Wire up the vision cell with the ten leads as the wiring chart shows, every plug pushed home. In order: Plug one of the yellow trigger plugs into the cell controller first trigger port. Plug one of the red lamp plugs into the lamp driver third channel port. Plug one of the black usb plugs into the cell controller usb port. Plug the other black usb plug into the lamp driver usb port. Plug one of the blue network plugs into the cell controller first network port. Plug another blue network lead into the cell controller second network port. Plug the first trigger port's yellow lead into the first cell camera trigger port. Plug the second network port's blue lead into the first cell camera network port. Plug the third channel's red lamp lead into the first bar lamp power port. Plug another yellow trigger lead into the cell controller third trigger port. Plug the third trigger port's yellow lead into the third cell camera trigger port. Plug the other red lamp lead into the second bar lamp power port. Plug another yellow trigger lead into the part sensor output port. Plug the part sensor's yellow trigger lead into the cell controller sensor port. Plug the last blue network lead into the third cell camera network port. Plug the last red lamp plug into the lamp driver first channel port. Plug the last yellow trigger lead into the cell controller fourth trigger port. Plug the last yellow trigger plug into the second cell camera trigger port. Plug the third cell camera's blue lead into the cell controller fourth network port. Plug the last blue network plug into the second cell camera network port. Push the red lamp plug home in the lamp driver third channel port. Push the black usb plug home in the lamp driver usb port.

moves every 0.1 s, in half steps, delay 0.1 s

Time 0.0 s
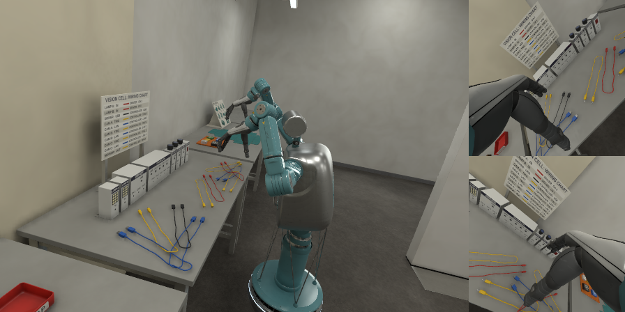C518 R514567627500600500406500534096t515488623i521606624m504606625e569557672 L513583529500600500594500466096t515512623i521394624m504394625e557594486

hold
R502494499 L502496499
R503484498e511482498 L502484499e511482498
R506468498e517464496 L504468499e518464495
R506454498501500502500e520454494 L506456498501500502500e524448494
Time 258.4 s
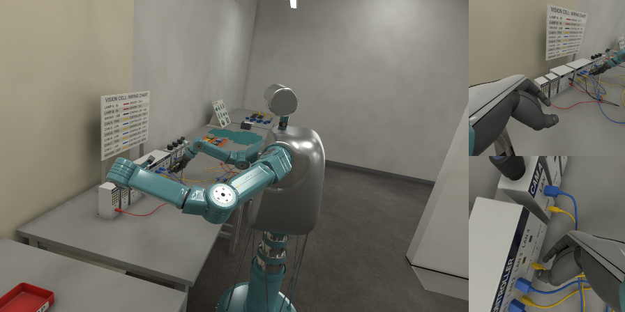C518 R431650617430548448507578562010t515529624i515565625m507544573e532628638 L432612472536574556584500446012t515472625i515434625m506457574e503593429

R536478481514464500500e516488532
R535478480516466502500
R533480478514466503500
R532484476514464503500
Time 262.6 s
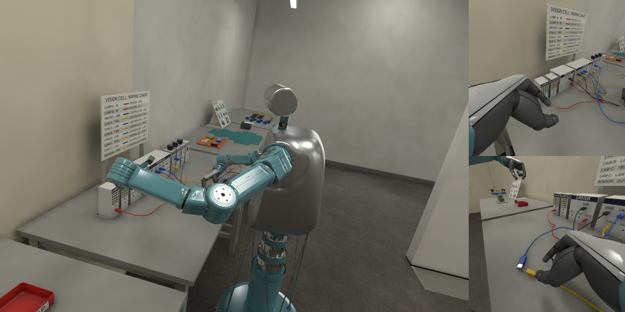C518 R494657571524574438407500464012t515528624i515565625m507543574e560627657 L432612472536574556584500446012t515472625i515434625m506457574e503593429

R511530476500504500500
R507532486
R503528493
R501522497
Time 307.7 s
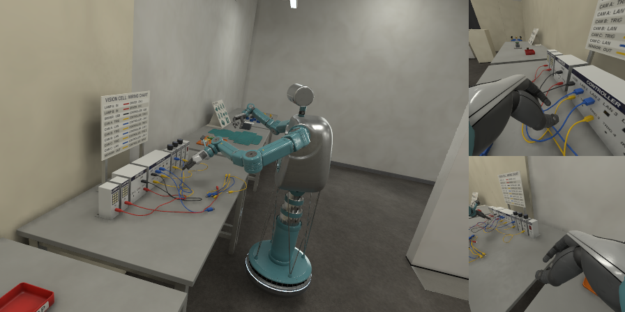C518 R525612789508575434401500487011t515528624i515566625m506543574e601602789 L455638607435574514522500598013t515472624i515434625m506457574e538604568

B493448500
B494454500
B495460501
B496466501
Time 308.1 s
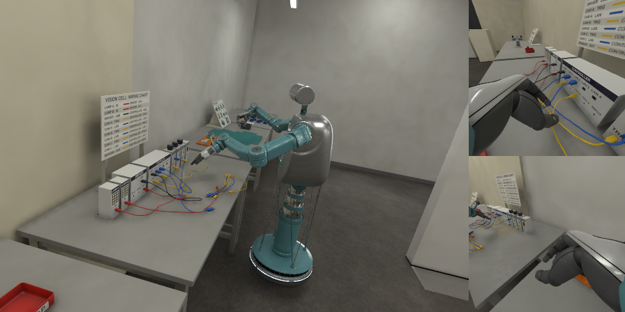C518 R533612811508575434401500487011t515528624i515566625m506543574e609602812 L463638629435574514521500598013t515472624i515434625m506457574e546604590

B497474500
B497482500
B498490500
hold
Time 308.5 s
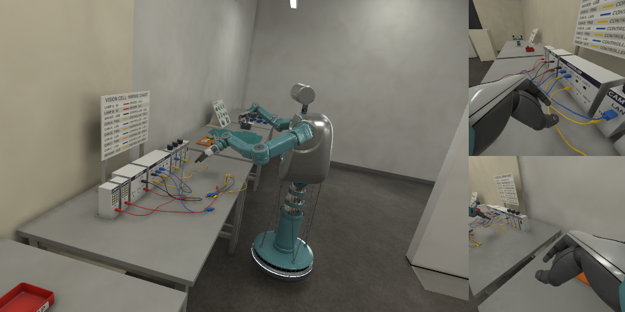C518 R536612821508574434401500487011t515528624i515566625m506543574e613602824 L467638639435574514521500598013t515472624i515434625m506457574e551604602

hold
hold
hold
hold
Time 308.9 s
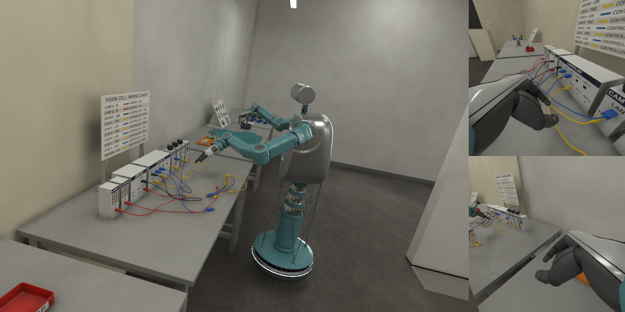C518 R536612821508575434401500487011t515528624i515566625m506543574e613602824 L466638638435574514521500598013t515472624i515434625m506457574e551604603

L508500502500506500500
L517502503500514500500
L525502505500522500500
L532500508500528500500
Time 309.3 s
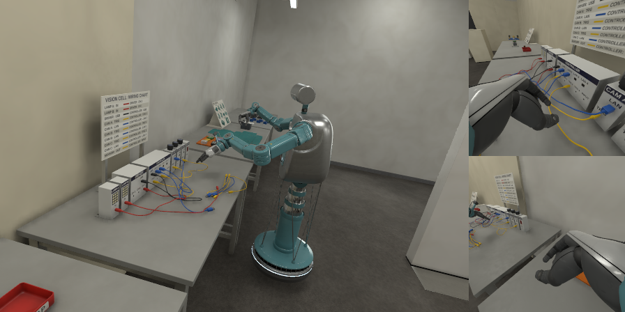C518 R536612821508575434401500487011t515528624i515566625m506543574e613602824 L469638639436574519528500596013t515472624i515434625m506457574e553604600

L537500509500532500500
L541500511500536500500
L544500512500538500500
L543500510500538500500
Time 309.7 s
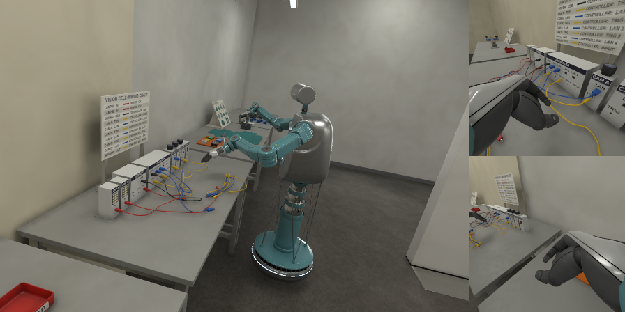C518 R536612821508575434401500487011t515528624i515566625m506543574e613602824 L477638642442574533550500586013t515472624i515434625m506457574e559602591

L543502510502536499500
L541504511502536499500
L541504511500538500500
L541506511500538500500
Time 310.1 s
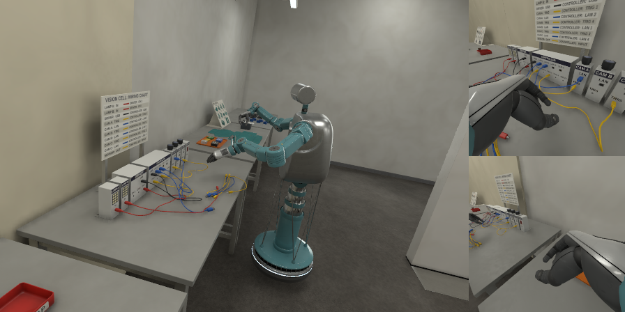C518 R536612821508575434401500487011t515528624i515566625m506543574e613602824 L487639645453574548572500570013t515472624i515434625m506457574e568598581

L541508511500538500500
L542512513502536499500
L542512513502536499500
L542514513500538500500
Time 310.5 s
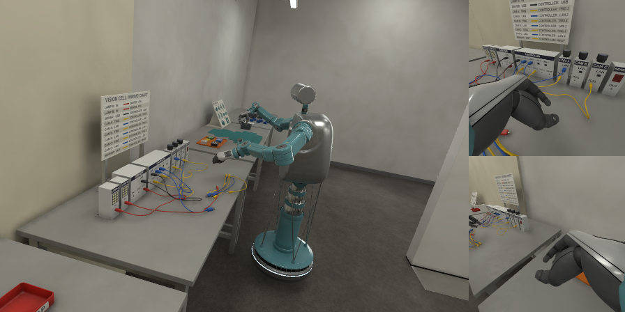C518 R536612821508575434401500487011t515528624i515566625m506543574e613602824 L496641648468574559588500548013t515472624i515434625m506457574e575592575

L539516512500538500500
L539518512500536500500
L538522514500536500500
L537524516502538499500
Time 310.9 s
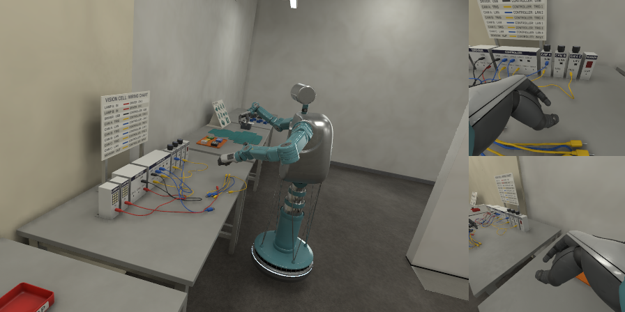C518 R536612821508575434401500487011t515528624i515566625m506543574e613602824 L506644652485575565597501522013t515472624i515434625m506457574e580588572

L535528517501538497500
L531530518500536500500
L524532518500530500500
L515530516500524500500
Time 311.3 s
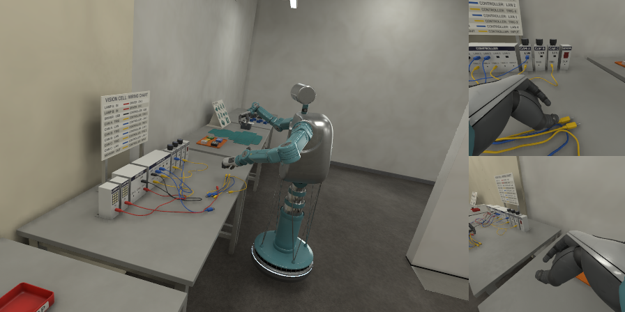C518 R536612821508575434401500487011t515528624i515566625m506543574e613602824 L513650655503574567600500496013t515472624i515434625m506457574e581588571

L509528513500514500500
L503524512500506500500
L503516508
hold
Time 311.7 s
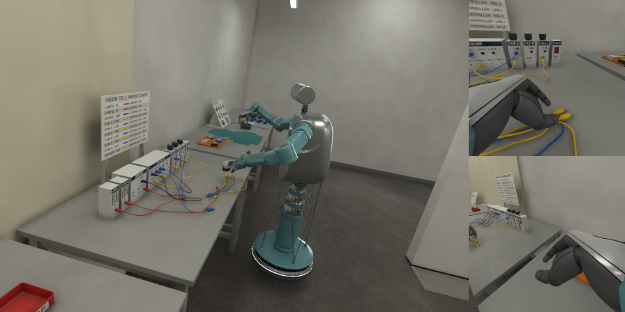C518 R536612821508575434401500487011t515528624i515566625m506543574e613602824 L515656658509574567599500487013t515472624i515434625m506457574e578590573

hold
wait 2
L502502511t500499500i500501500
L503504519t500493498i501507498m500500499
L504506528t500498500i500502500m500499500e489516509
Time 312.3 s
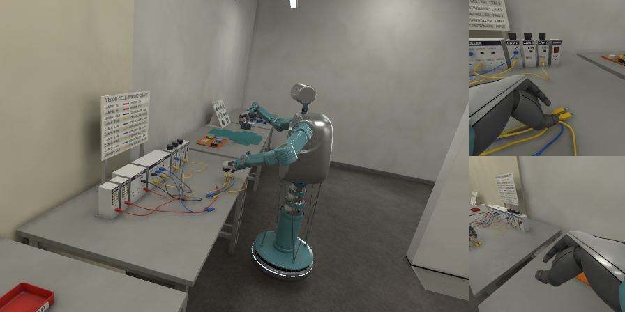C518 R536612821508575434401500487011t515528624i515566625m506543574e613602824 L515656658509574566599500487013t515472624i515434625m506457574e578591573

L504506531500498500500t500495499i500504499m500500499e488516510
L506506534t501490497i501510497m500500497
L506506534t500501501i500500501m500500501
L506506534t500498500i500502500m500500501
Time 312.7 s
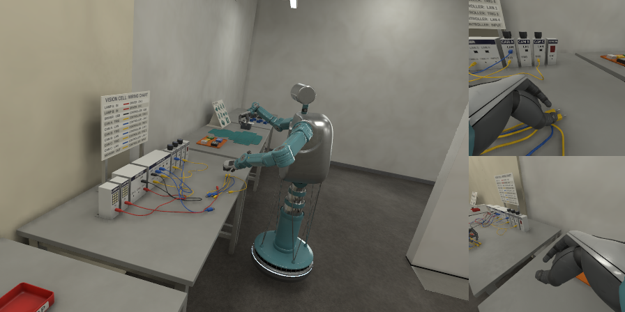C518 R536612821508575434401500487011t515528624i515566625m506543574e613602824 L516657666509574567599500488004t516466623i516439624m506456573e575595576

L506506534t499507502i499493502
L506510534i499497501
L505514530
L502524518
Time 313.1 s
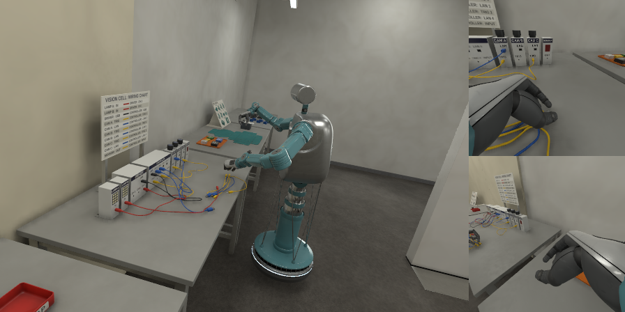C518 R536612821508575434401500487011t515528624i515566625m506543574e613602824 L518659673509574567599500487006t515468624i516438625m506456574e573600579

L501532504
L498530494
L498526487
L498514479
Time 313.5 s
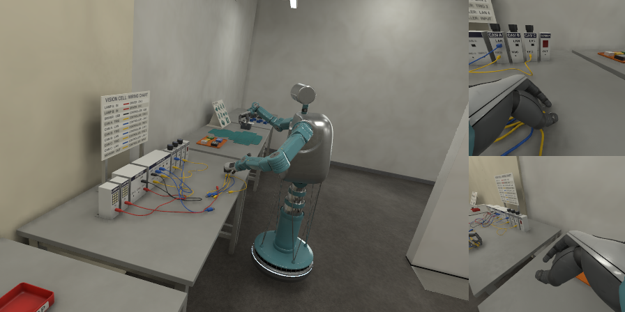C518 R536612821508575434401500487011t515528624i515566625m506543574e613602824 L518665675509574567599500488009t515470624i515437626m506456574e573605581

L498506475
L496504476
L497502481t499500500
hold
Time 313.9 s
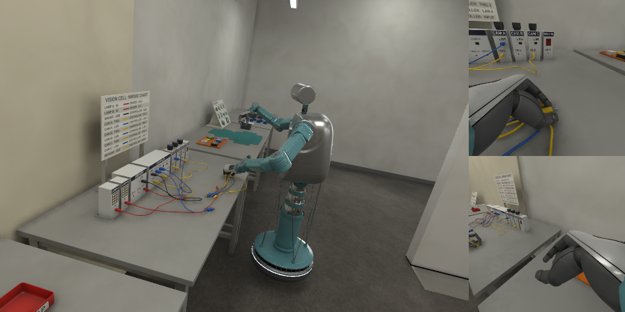C518 R536612821508575434401500487011t515528624i515566625m506543574e613602824 L517666671508574567599500487008t516470624i515437626m506456574e574603579

Li500499499
hold
Lt499498500i500501500
Lt500489497i501511497m500500499
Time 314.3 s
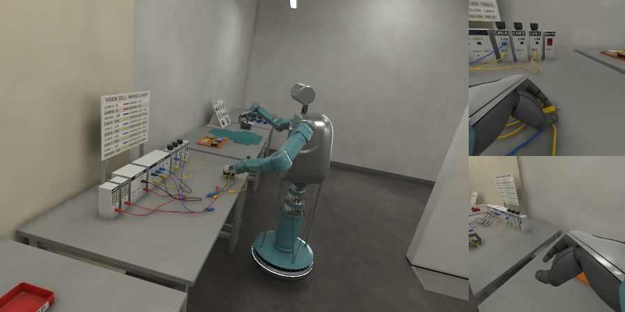C518 R536612821508575434401500487011t515528624i515566625m506543574e613602824 L517666669508574567599500488008t516470624i516437625m506456574e575603579

Lt502477492i504523492m500500497
Lt503468485i506531484
Lt502473488i505527487m500500497
L498500501t502480492i503520491m500500497
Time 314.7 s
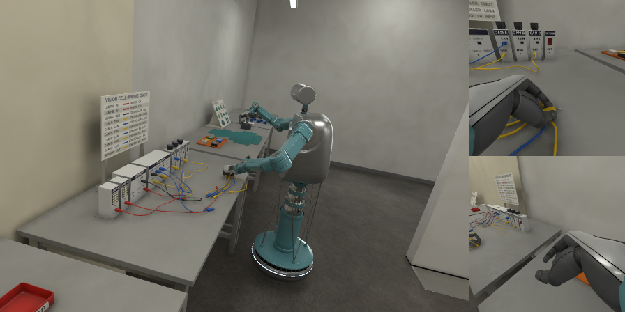C518 R536612821508575434401500487011t515528624i515566625m506543574e613602824 L517667669508574566599500488000t516464623i517443624m506456571e575603579

Lt501488496i502513496m500500497
L497500499t501489496i502511496m500500497
L498498501m500500497
L500494500i502512495m500500497
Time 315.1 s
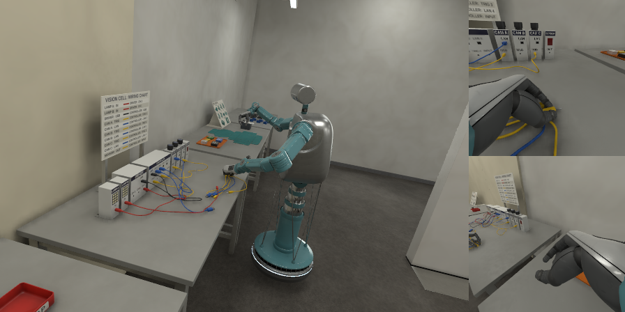C518 R536612821508575434401500487011t515528624i515566625m506543574e613602824 L517667669509574567599500488000t516464623i517443625m506456568e574603579

L500484500
L500472500m500500497
L500464500
L500460500
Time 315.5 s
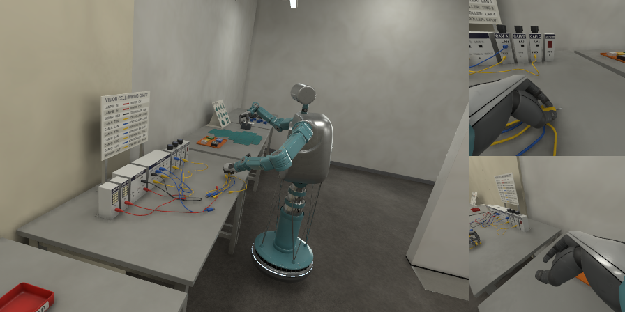C518 R536612821508575434401500487011t515528624i515566625m506543574e613602824 L517662669508574567599500488000t516464623i517443624m506456565e574601578

L500460500m500499498
L501468502
L500480500
L500490500
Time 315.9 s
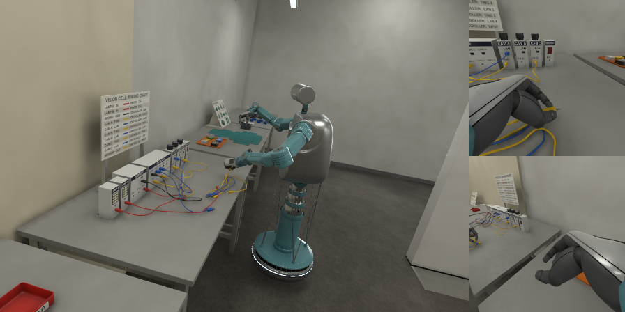C518 R536612821508575434401500487011t515528624i515566625m506543574e613602824 L517655669508574566599500488000t516464623i517443624m506455563e575596577

hold
hold
hold
hold
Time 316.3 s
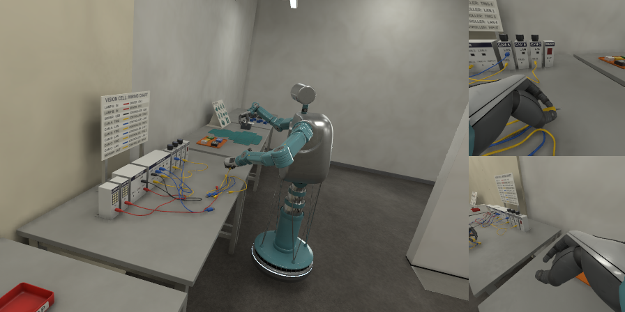C518 R536612821508575434401500487011t515528624i515566625m506543574e613602824 L517654669508574567599500488000t516464623i517443624m506455562e575596576

L497496502500492500500
L492492503500486500500
L489488502500478500500
L485486503500472500500
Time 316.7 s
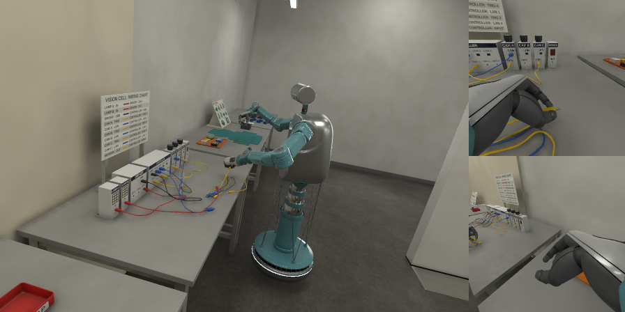C518 R536612821508575434401500487011t515528624i515566625m506543574e613602824 L516653669504574567600500495000t516464623i517443624m506455562e575597576

L482482502498466501500e494516509
L481480503498464501500
L480478506501464502500t501487495i501514494
L482480505500462500500t502483494i502517493
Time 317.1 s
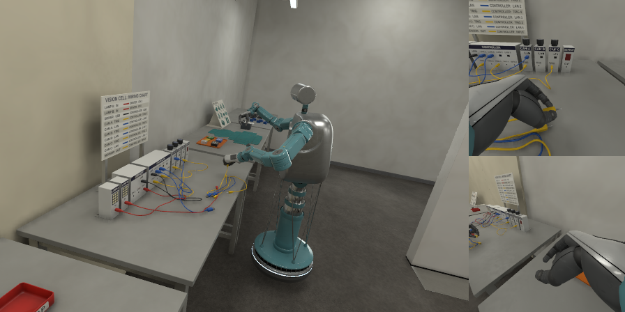C518 R536612821508575434401500487011t515528624i515566625m506543574e613602824 L511649670487574565598500519000t516464623i517443624m506455562e574600578

L482480505500462500500t502480492i503520491
L480480506500462500500t503476490i504523489
L479480504500462500500t504474488i505526486
L480480506498464501500t504471486i505529484
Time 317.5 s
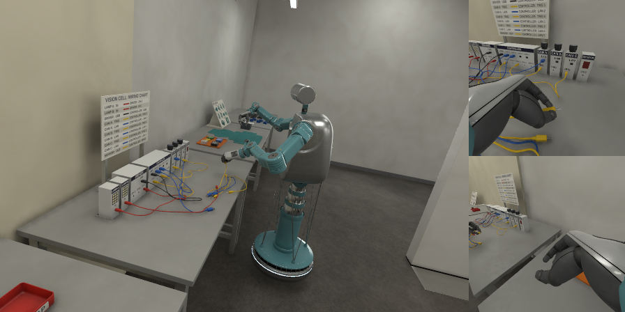C518 R536612821508575434401500487011t515528624i515566625m506543574e613602824 L506645670469574560589500546000t515464623i517443624m506455562e570607584

L480480506498464501500
L480480506500464500500t505470486i506530484e466526554
L483482507500466500500e466520554
L483484507500468500500
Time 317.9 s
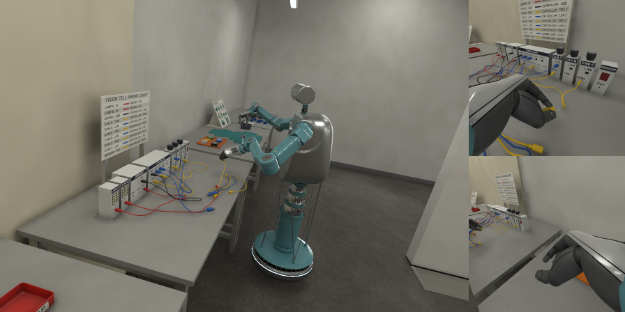C518 R536612821508575434401500487011t515528624i515566625m506543574e613602824 L502641671456574551576500565000t515463623i517443624m506455562e564614594

L486488504500474500500
L489492502500482500500t505473487i506528485
L494494502498490501500t504480492i504522490
Lt504487496i503515494m500499499
